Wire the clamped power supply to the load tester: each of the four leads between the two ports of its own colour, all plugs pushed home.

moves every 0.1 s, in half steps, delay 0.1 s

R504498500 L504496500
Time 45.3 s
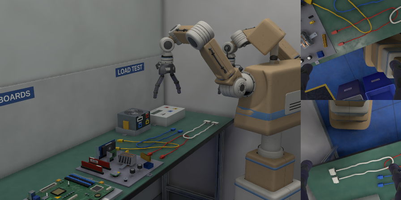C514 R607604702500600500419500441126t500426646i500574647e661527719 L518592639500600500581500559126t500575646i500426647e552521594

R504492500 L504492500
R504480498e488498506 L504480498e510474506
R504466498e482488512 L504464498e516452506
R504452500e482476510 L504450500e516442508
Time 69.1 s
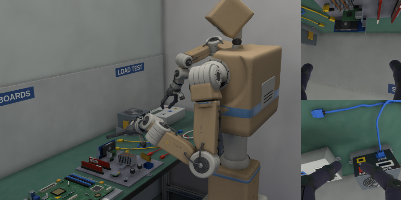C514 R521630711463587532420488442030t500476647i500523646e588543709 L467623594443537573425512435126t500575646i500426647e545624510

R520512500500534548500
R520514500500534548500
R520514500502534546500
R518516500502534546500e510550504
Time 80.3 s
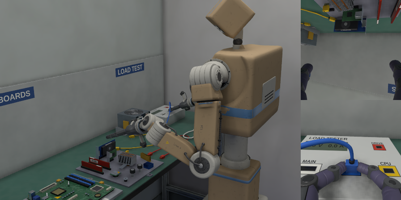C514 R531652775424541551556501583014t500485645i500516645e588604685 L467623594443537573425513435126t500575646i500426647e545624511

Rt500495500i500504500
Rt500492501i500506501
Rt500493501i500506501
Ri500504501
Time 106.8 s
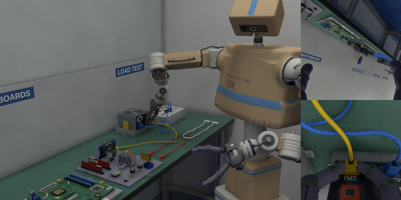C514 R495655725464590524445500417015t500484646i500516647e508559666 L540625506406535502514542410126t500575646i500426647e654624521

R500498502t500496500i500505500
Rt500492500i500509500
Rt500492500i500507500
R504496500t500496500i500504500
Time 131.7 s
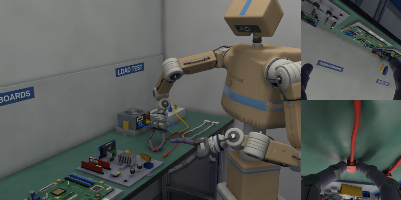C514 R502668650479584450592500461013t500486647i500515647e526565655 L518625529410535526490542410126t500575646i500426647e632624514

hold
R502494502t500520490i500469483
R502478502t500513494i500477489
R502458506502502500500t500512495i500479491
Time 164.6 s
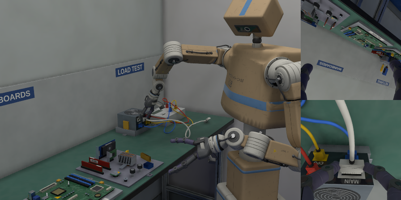C514 R488645708465591524444500417035t500475646i500527646e527544652 L518625529410535526490542410126t500575646i500426647e632624514

R494498506
R494498504
R496498504
Rt500516495i500476492
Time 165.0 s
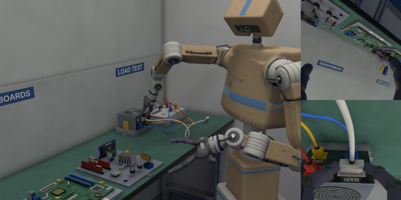C514 R486645709465591524444500417035t500475646i500527646e527545653 L518625529410535526490542410126t500575646i500426647e632624514

Rt500519493i500472489
Rt500522491i500467486
Rt500525489i500463483
R498498504t500529487i500458479
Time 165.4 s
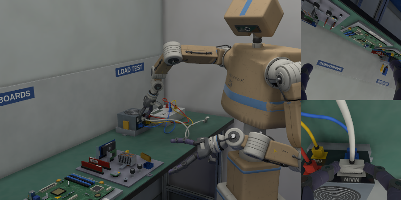C514 R486645709465591524444500417035t500475645i500527646e526545654 L518625529410535526490542410126t500575646i500426647e632624514

R494498506t500530486i500456477
R488500510
R484500514
R482500514502500502500
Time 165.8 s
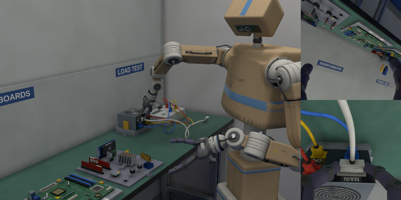C514 R485646710466591524444500417034t500476645i500527646e526546655 L519625529410535526490542410126t500575646i500426647e632624514

hold
R490498510
hold
hold
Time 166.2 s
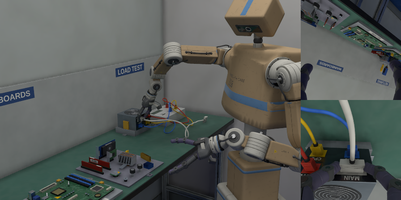C514 R484646710466591524443500418034t500476645i500527646e526546656 L519625528410535526490542410126t500575646i500426647e631624514

hold
R496498506t500516495i500476492
R500496504t500499500i500499500
R500496502t500498500i500502500
Rt500496500i500503500
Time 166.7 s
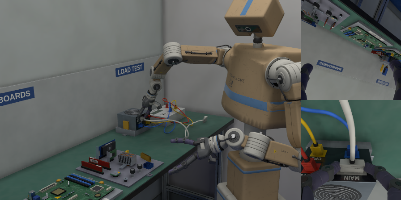C514 R484646710465591524444500417036t500475645i500528646e526546655 L518625529410535526490542410126t500575646i500426647e631624514

Rt500491500i500508500
R502498502t500489500i500509500
Rt500493500i500505500
Rt500497501
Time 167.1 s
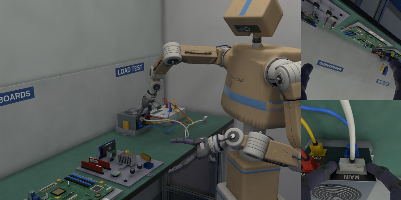C514 R484646710465590524444500417052t500466645i500535646e526546655 L518625529410535526490542410126t500575646i500426647e632624514

Rt500500501
hold
hold
R502496498
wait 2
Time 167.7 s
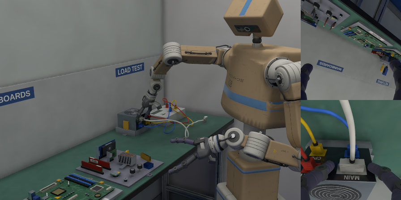C514 R484645710465590524444500417056t500464646i500537646e526546655 L518625529410535526490542410126t500575646i500426647e632624514

hold
R508480498
R516460496500504500500
R530438500500518498500
R544426510500536498500
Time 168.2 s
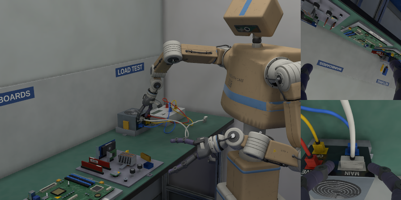C514 R485642710465590525443500418056t500464646i500537646e527543653 L518625529410535526490542410126t500575646i500426647e632624514

R558436526498554494500
R568452539496568490500t500506500i500494501
R574464547494574488500t500512500i500488501
R582470551492576486500
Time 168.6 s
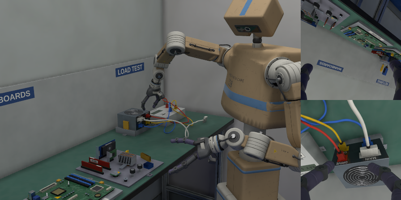C514 R497629714479592534418502443054t500465646i500536646e530532650 L519625529410535526490542410126t500575646i500426647e632624514

R588476553490574488500t500505499i500493499
R592480553490572490500t500515495i500479493
R592484551492568494500t500506499i500492498e503470572
R592486551492564496500t500510498i500486496e517450594
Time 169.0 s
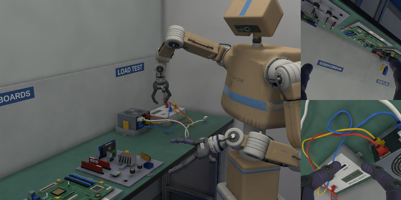C514 R515624725505595531400507493027t500478645i500522645e531526660 L518625529410535526490542410126t500575646i500426647e632624514

R592492549494560498500t500492502i500509503e535436614
R598496547496558498500t500492502e553436626
R600500545500556498500t500492502e563450621
R602504545504552500500e569466619
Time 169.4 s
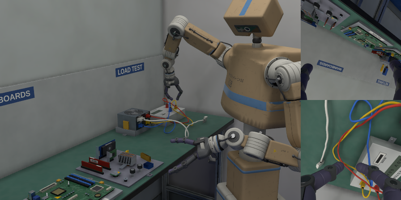C514 R538623736519596520410509542027t500477646i500521646e542511690 L518625529410535526490542410126t500575646i500426647e632624514

R604510545508548500500e575480615
R606518545512544500500e579496611
R608532543518536500500e581516607
R604544541522526498500e577536601
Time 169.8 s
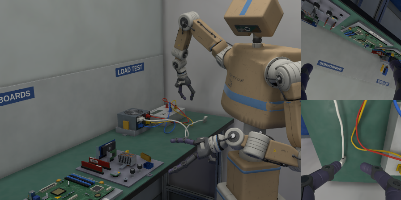C514 R557626745525595517427507568031t500476646i500523646e554508709 L518625529410535526490542410126t500575646i500426647e632624514

R592558535524512498500e559558589
R574568529526498500500e533572572
R554574522524486502500
R536576518520478502500
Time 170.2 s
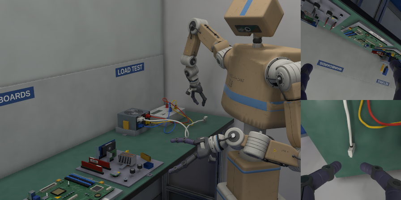C514 R576638752527592528435496576031t500476646i500523646e567519727 L519625529410535526490542410126t500575646i500426647e631624514

R520560512514480502500
R512538508508488504500
R506518504504494504500
hold
